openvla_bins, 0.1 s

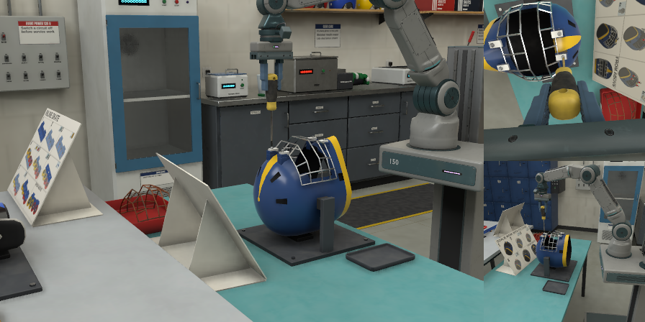R 82 -209 1525, 1 98 21, -89 10 -44, 31. Base. Camera 1331, -1 -98 -22

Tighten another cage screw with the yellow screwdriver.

128 128 128 128 128 128 50 128 128 128
